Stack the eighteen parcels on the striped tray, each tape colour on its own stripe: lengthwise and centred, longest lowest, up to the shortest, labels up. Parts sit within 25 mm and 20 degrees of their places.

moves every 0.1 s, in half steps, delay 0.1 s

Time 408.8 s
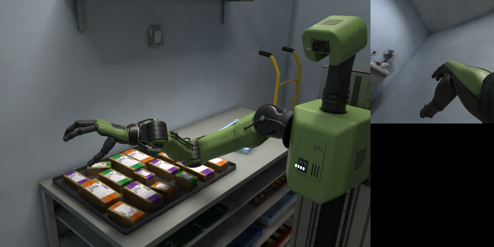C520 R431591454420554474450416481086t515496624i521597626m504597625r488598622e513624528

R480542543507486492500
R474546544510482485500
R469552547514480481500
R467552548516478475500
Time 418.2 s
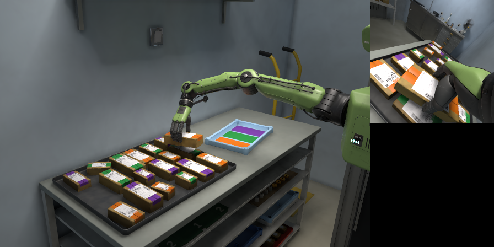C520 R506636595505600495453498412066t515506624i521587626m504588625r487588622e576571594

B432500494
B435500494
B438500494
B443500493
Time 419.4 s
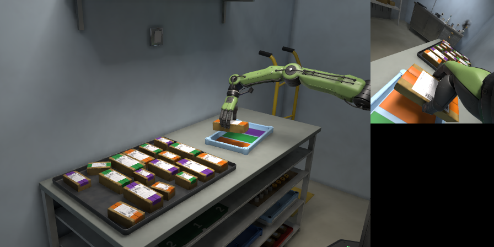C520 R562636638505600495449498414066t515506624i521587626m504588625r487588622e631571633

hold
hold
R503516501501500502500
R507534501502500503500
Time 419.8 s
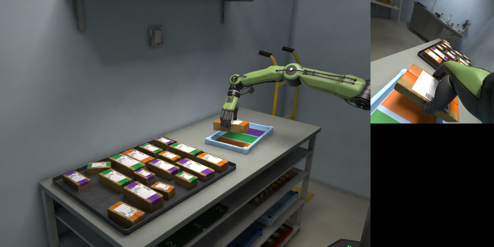C520 R563636638505600495449498414066t515506624i521587626m504588625r487588622e632571633

R510550501502500503500
R507554501503500505500
R507552501504500507500
R504544500506500506500
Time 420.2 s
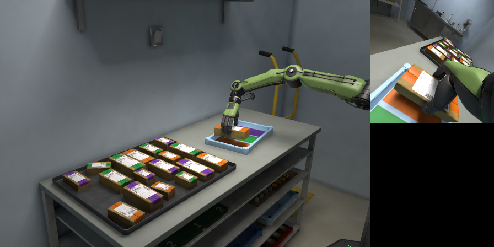C520 R564645638502600496449498414066t515506624i521587626m504588625r487588622e634573635

R503536498505502504500
R503530498503502505500
R504522500
R503512501502500503500
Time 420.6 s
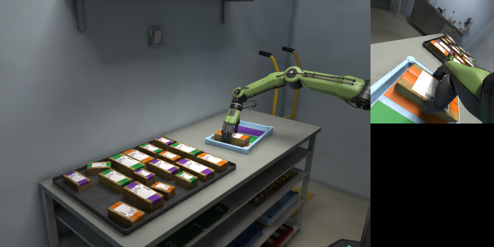C520 R565654638498600500448499414066t515506624i521587626m504588625r487588622e635575637

R500506500
hold
hold
R499502498t501511500i499494500m500496500
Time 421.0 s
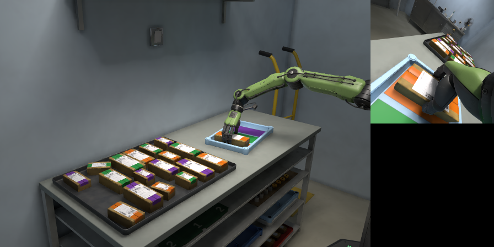C520 R565655638497600501448499414066t515506624i521587626m504588625r488588622e636576637

R498500497t500504500i500498500m500499500r500499500
R498498497499500498500t500499500i500501500m500501500r500501500
R499496498t500498500i500502500m500503500r500503500
R500484500496500497500t500498500i500504500m500504500r500504500
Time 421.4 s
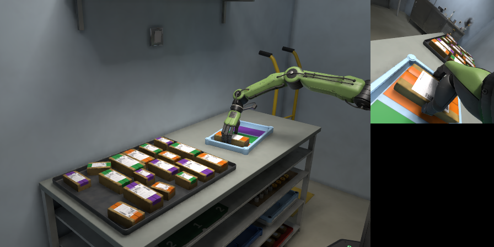C520 R565655638497600501448499414069t515504624i521588626m504588625r488588622e636575637

R500468500495500496500t500497500i500504500m500504500r500505500
R497448499493500492500t500492500i500508500m500508500r500508500
R492436498492502490500
R477446488495514491500
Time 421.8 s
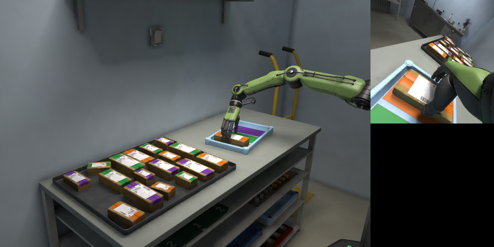C520 R564647638502600497448498415082t515498624i521595626m504595626r487596622e635574636

R463468479499528494500t500499500
R454486475500534496500
R454494475501534497500
R458498478502532499500
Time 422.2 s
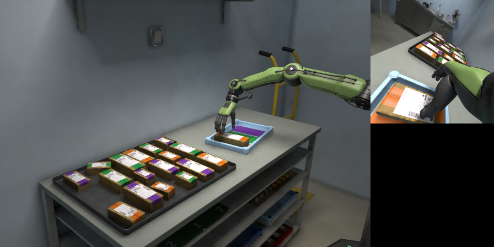C520 R557641634505600494432499426087t515495624i521598626m504598626r487598622e632571633

R463500479502528499500
R470500483502524499500
R476500486502520499500
R482500489501514502500
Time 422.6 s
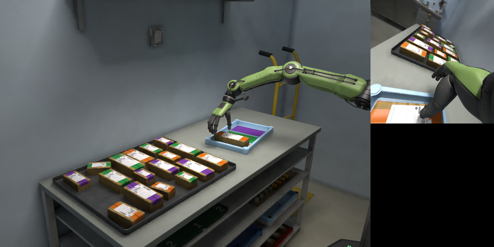C520 R549641630505600495419501441087t515495624i521598626m504598626r487598622e629568630

R487500493501510502500
R494500497
hold
hold
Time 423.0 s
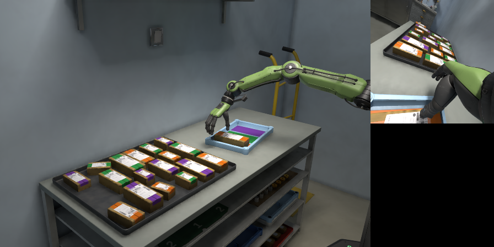C520 R547641628504600495416501446087t515495624i521598626m504598626r487598622e628567628

hold
hold
hold
R501500502
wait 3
R501500497 B502500504
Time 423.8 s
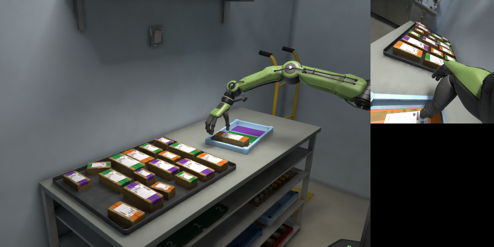C520 R547641629504600495416501446087t515495624i521598626m504598626r487598622e629567628

B508500516
B518501535
R496500493 B526501552
R494502490 B531502561
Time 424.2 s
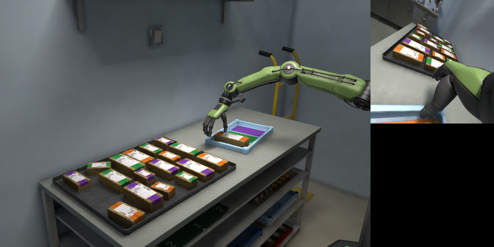C520 R541641619504600495418500442087t515495624i521598626m504598626r487598622e622567622

R499500494 B533502564
B532502561
R502498499 B527501551
B519501536
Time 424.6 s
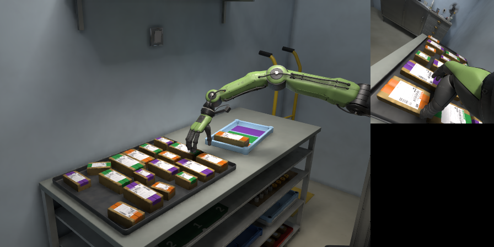C520 R522641578505600496429501430087t515495624i521598626m504598626r487598622e600567592

R503498505 B509500519
hold
R503498510
hold
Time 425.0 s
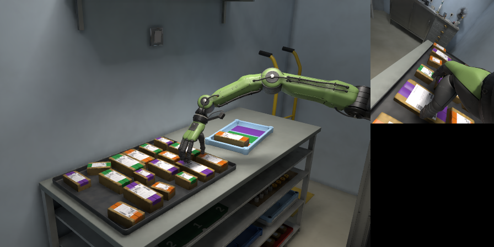C520 R515641554506600497436502424087t515495624i521598626m504598626r487598622e593567579

R499500498
hold
hold
hold
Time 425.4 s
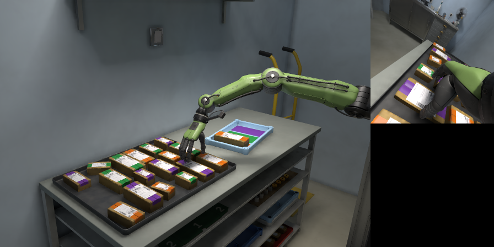C520 R515641556506600497435501424087t515495624i521598626m504598626r487598622e593567580

hold
R502514499501500502500t500503500i500499500m500499500r500499500
R503528501503502505500t500504501r500498500
R504540500504502507500t500510501i500496501m500498500
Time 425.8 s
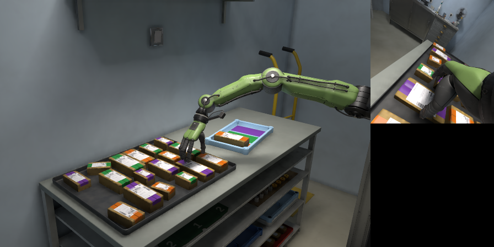C520 R515642556505600497435501424087t515496624i521597626m504598626r487598622e593567580

R504544500505502509500t500503500i500499500m500499500
R505544497508502510500t500507501i500497501m500498500
R505540497508502510500t500495499i500501499m500499500
R504532495507504508500
